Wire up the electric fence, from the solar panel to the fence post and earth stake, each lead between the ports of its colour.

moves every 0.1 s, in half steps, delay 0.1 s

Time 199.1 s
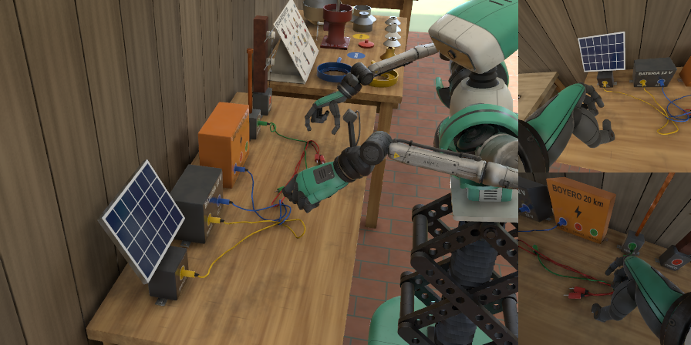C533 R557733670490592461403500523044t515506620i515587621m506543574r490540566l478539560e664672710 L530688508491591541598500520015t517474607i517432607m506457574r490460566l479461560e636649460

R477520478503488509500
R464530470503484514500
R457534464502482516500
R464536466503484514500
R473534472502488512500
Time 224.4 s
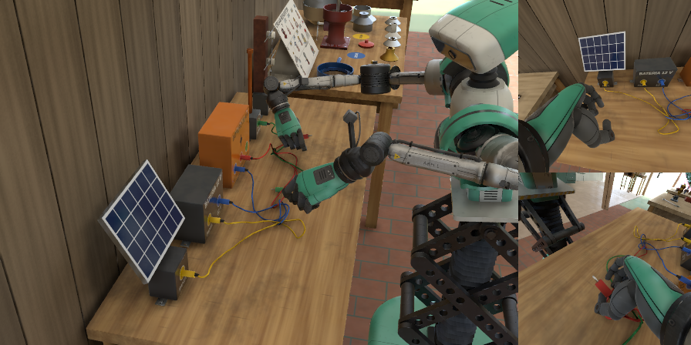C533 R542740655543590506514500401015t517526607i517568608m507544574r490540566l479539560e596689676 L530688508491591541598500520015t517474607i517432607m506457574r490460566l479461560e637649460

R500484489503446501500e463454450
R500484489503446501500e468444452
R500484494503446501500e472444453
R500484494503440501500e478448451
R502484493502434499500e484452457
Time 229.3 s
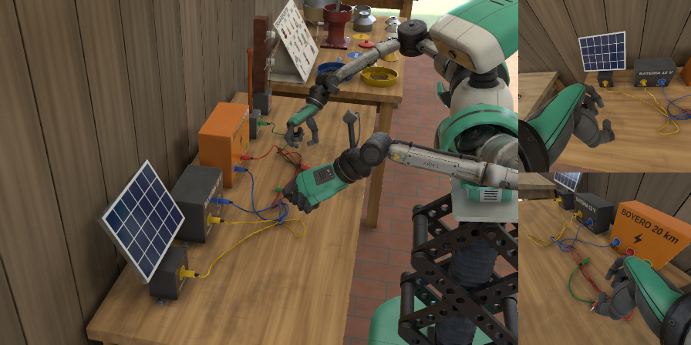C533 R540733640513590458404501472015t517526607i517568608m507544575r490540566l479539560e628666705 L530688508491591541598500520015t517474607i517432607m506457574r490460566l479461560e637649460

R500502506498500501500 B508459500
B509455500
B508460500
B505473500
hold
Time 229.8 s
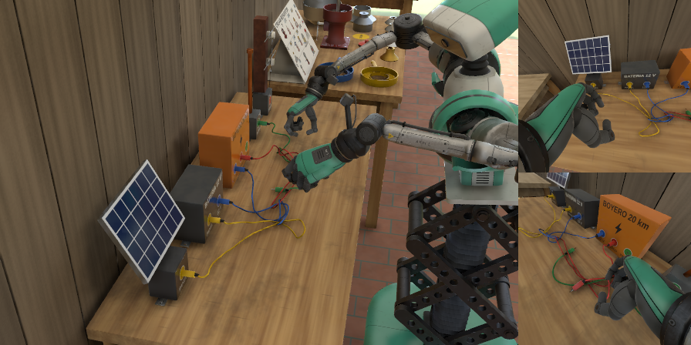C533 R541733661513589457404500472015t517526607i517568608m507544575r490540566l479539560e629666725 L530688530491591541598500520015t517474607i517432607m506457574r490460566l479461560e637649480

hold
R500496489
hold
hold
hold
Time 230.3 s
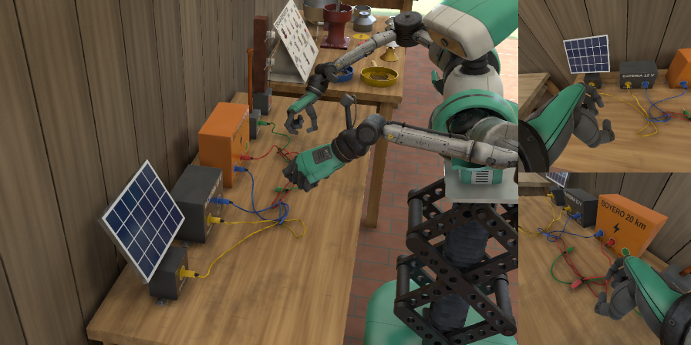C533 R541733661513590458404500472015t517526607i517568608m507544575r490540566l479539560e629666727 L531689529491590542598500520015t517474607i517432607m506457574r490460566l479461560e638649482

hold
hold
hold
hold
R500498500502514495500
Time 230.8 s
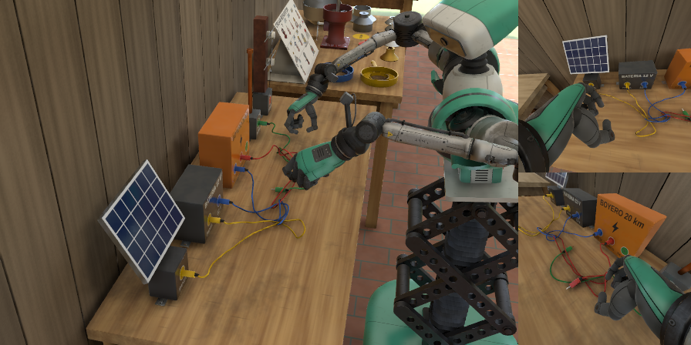C533 R541733662513590458404500472015t517526607i517568608m507544575r490540566l479539560e630666728 L531688530491591542598500520015t517474607i517432607m506457574r490460566l479461560e638649482

R499496496507530489500
R499490492509544484500
R498490490508554480500
R497490491507564478500
R497490491505568477500
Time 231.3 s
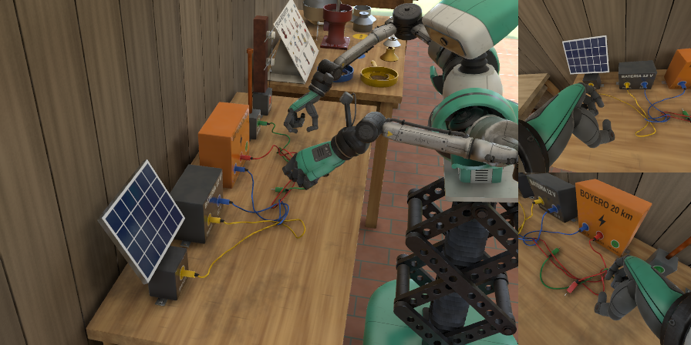C533 R541732661511591459401512502015t517526607i517568608m507544575r490540566l479539560e627658726 L531688530491591541598500520015t517474607i517432607m506457574r490460566l479461560e638649482

R497490491501570480500
R498490490498570484500
R498492490497572486500e464476470
R500492487496572489500e463476469
R500492487495572491500e462478465
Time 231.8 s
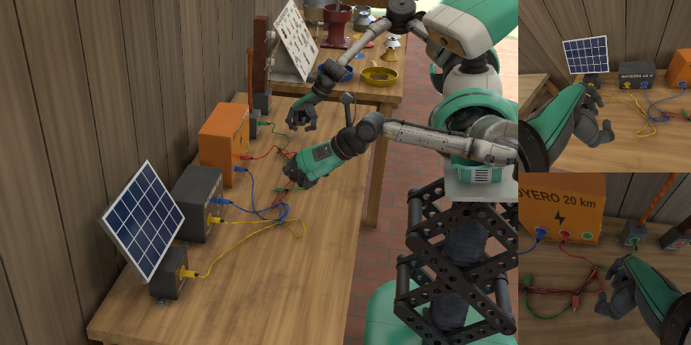C533 R540729658499590457425528560015t517526607i517568608m507544575r490540566l479539560e619651719 L531688531491591541598500520015t517474607i517432607m506457574r490460566l479461560e637649482

R500492487494572494500
R500496489494572496500
R500498489494570496500
R500496487495570498500
R500498487495572498500
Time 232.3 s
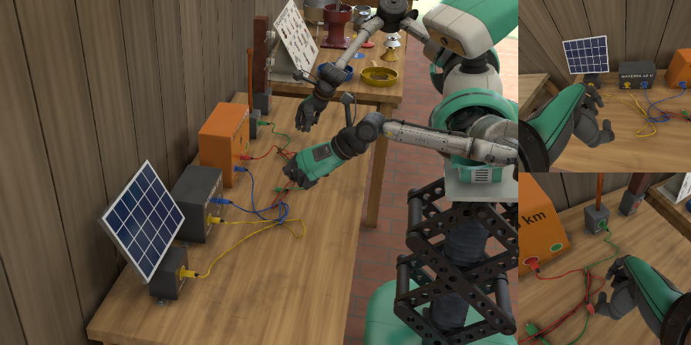C533 R539728656476589461480534592015t517526607i517568608m507544575r490540566l479539560e609648710 L531688530491591541598500520015t517474607i517432607m506457574r490460566l479461560e638648482

R499498485496572499500e462496454
R499500485496572499500e463496452
R498500484496572501500
R498500484496572501500
R499502485498570501500
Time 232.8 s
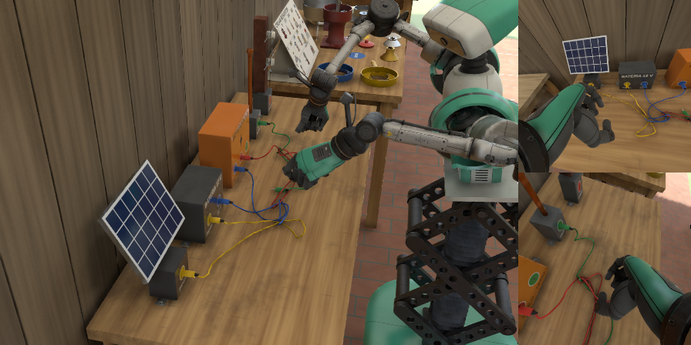C533 R538727653457589482541537583015t517526607i517568608m507544575r490540566l479539560e599648699 L531688530491591541598500520015t517474607i517432607m506457574r490460566l479461560e638648482

R497504486500570500500
R496506484500572500500
R495506485500572500500
R495506485499572498500
R495506485499570498500
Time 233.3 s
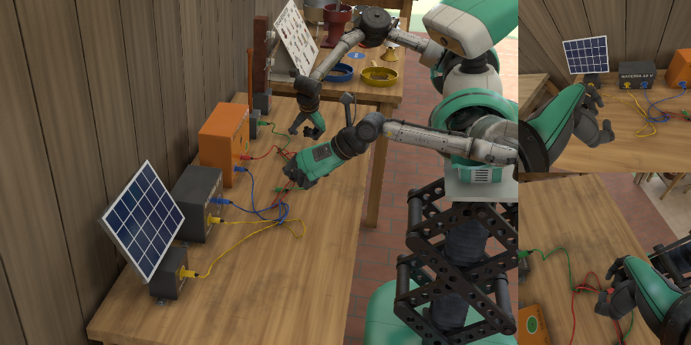C533 R537729650456589513584536540015t517526607i517568608m507544575r490540566l479539560e591652687 L531688530491591541598500520015t517474607i517432607m506457574r490460566l479461560e638648482

R493508486499570498500
R491510488501570497500
R491510488501572496500
R491510488501572496500
R490512489498570494500
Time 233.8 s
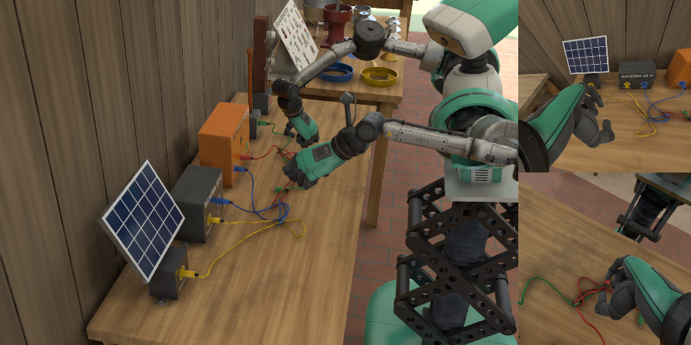C533 R536731647477590538592533479015t517526607i517568608m507544575r490540566l479539560e587660678 L531688530491591541598500520015t517474607i517432607m506457574r490460566l479461560e638648482

R490512489495570493500
R490512491495570493500
R491514493495570493500
R492514495492568490500
R490514497490568489500
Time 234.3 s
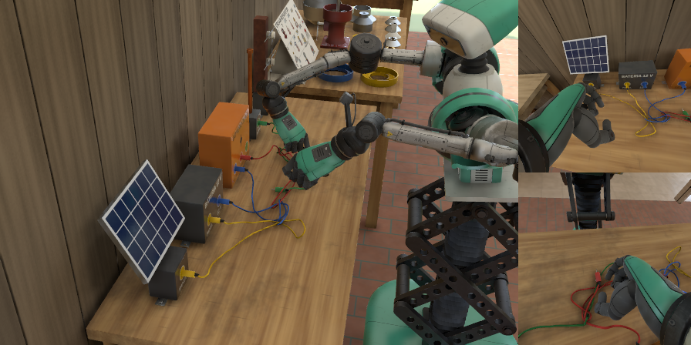C533 R535734644511591541561526425015t517526607i517568608m507544575r490540566l479539560e585668674 L531688530491591541598500520015t517474607i517432607m506457574r490460566l479461560e638648482

R490514497484568486500
R490514497480566486500e511522536
R494516500479562488500e515514552
R494514502480554492500
R496510501483542495500
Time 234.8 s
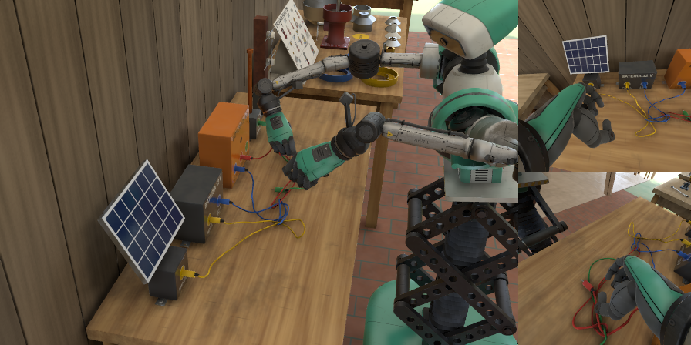C533 R533738642540591511507509401015t517526607i517568608m507544575r490540566l479539560e587674681 L531688530491591541598500520015t517474607i517432607m506457574r490460566l479461560e638649482

R498506501486530497500
R499504498491516499500
R500502500498506501500
hold
hold
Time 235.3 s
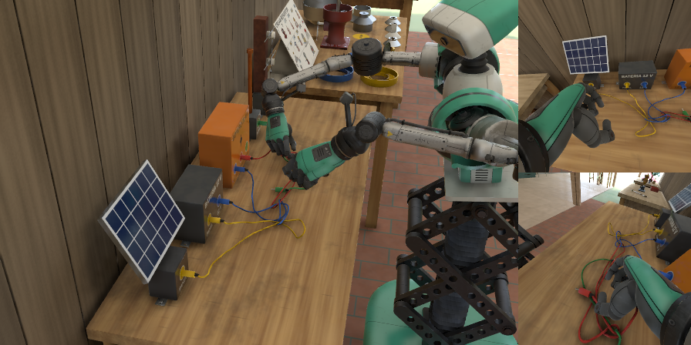C533 R533740641543590492483500401015t517526607i517568608m507544575r490540566l479539560e590676690 L531688530491591541598500520015t517474607i517432607m506457574r490460566l479461560e638648482

hold
R513514502500502500500
R526528501
R536540504500504500500
R537542504500506500500
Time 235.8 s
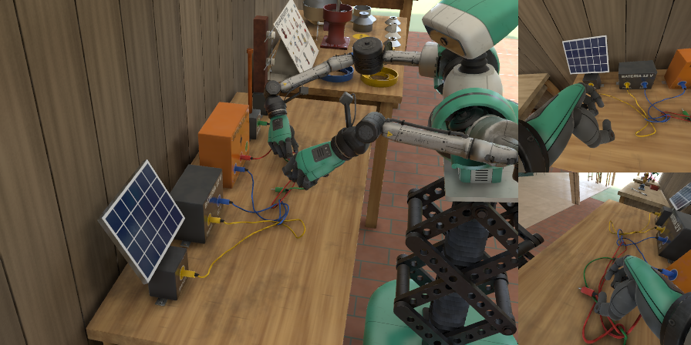C533 R536743642543590492482500402015t517526607i517568608m507544575r490540566l479539560e592677693 L531688530491591541598500520015t517474607i517432607m506457574r490460566l479461560e638648482

R530540502
R520536501
R511532500
R506526500
R504514499
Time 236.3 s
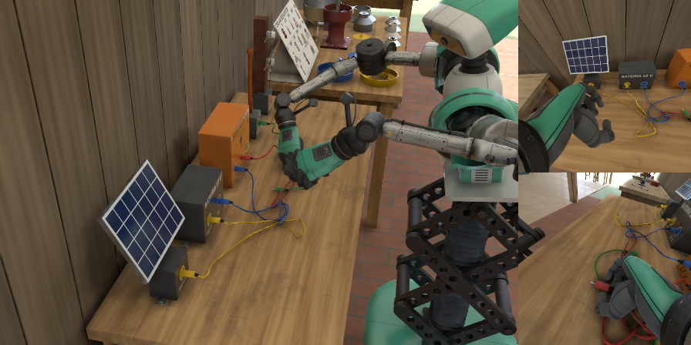C533 R543753642543590491479500402015t517526607i517568608m507544575r490540566l479539560e596680699 L531688530491591541598500520015t517474607i517432607m506457574r490460566l479461560e638648482

R502504499
hold
R500500500500502500500t500503500i500497500
Rt500505500i500495500
Ri500495500
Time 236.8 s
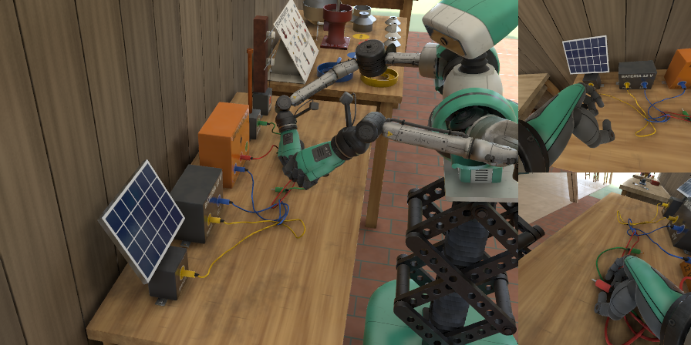C533 R543755642543590491479500402014t517526607i517568608m507544575r490540566l479539560e596681699 L531688530491591541598500520015t517474607i517432607m506457574r490460566l479461560e638648482

R500498500i501495500
Rt500498500i501495500
Rt500496500i501495500
Ri500495500
Ri500495500
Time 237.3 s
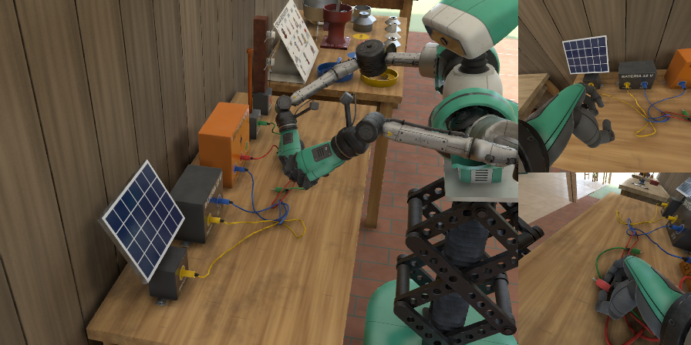C533 R543754642543590491479500402008t517528607i518560608m507544575r490540566l479539560e596681699 L531688530491591541598500520015t517474607i517432607m506457574r490460566l479461560e638648482

Ri500495500
Ri501495500
Ri501495500
Rt500503499i500497498
Rt501509497i501493495m500500497r500500498l500501498
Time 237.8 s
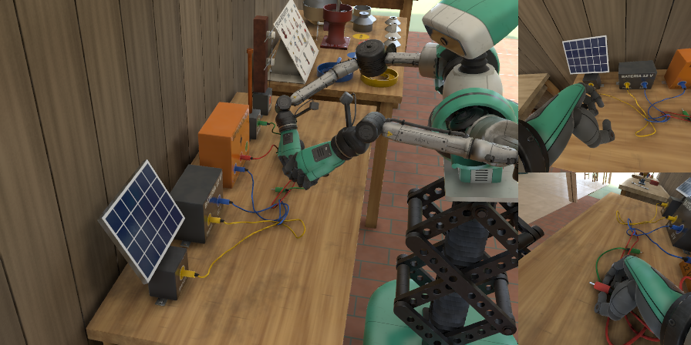C533 R543754642543590491479500402008t517526607i519554609m507544575r490540566l479539560e596681699 L531688530491591541598500520015t517474607i517432607m506457574r490460566l479461560e638648482

Rt501514495i502489493r500500497l501500497
Rt502514494i503488492m500500497
Rt501513494i503486492m500500497r500500497l501500497
Rt501513493m500500497r500500497
Ri503485491m500500497l500500498
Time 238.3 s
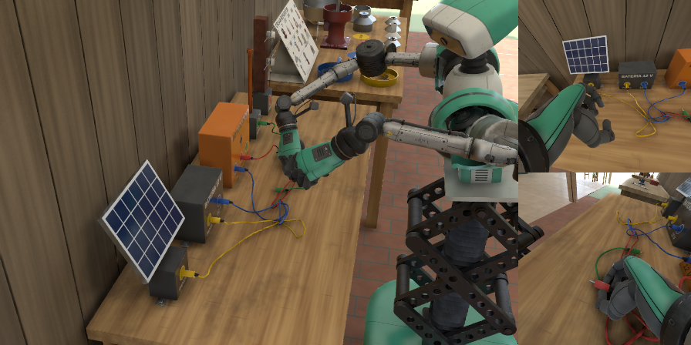C533 R543754642543590491479500402003t519531607i519554609m507544571r490540563l479539557e596681699 L531688530491591541598500520015t517474607i517432607m506457574r490460566l479461560e638648482

R500500500m500500497r500500497l500500498
hold
R500498500t500513493i503484490m500500497r500501497l500501498
R500486500
R500472500m500500497r500501498l500501498
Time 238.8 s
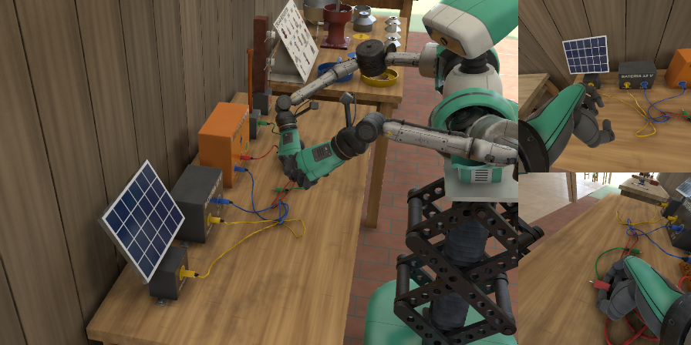C533 R543754642543590491479500402003t519532607i519555610m507544567r490540559l479540553e596681699 L531688530491591541598500520015t517474607i517432607m506457574r490460566l479461560e638648482

R500464500
R502462499m500500497r500501498l500501499
R500464500
R500470500
R500482500r499502499l500501499
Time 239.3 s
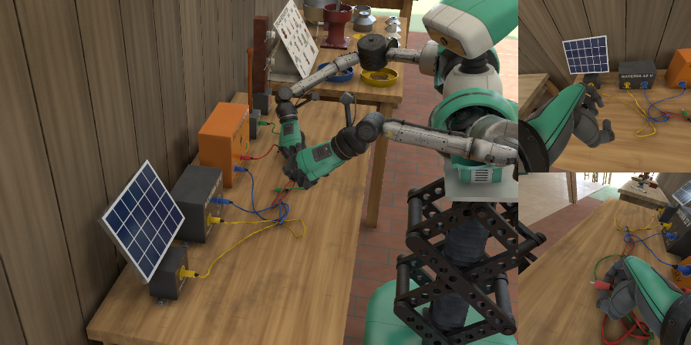C533 R543746642543590491479500402002t518532607i519555610m507545563r490541556l478541551e597676701 L531688530491591541598500520015t517474607i517432607m506457574r490460566l479461560e638648482

hold
hold
R504500518502486499500
R508500535504474499500
R512500545506466498500
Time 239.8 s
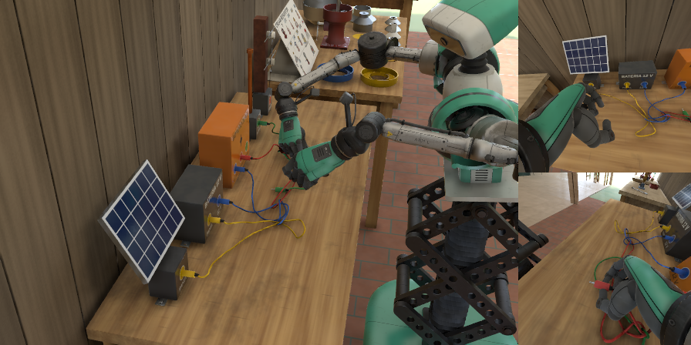C533 R544743643543590493483501402002t518532607i519555610m507545563r490543556l478542550e597675701 L531688530491591541598500520015t517474607i517432607m506457574r490460566l479461560e638648482

R513502548506464500500
R512502551506462500500
R512500551508462499500
R509500550509460501500
R506500547507460502500
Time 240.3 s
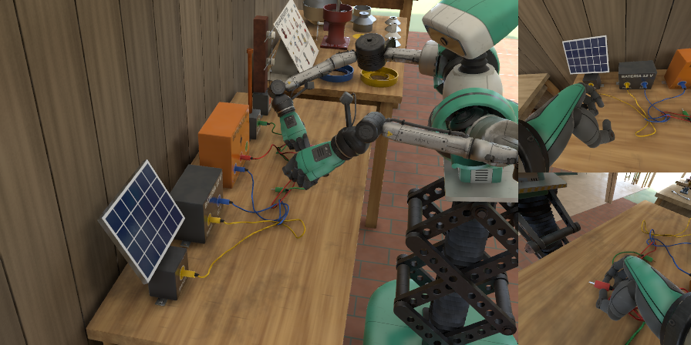C533 R547744657543590512516506401002t518533607i519555610m507545563r490543556l478542550e594675698 L531688530491591541598500520015t517474607i517432607m506457574r490460566l479461560e638648482

R503502544507460502500
R503502544507458502500
R503502544507458502500
R503502544508460504500
R503502544508462504500
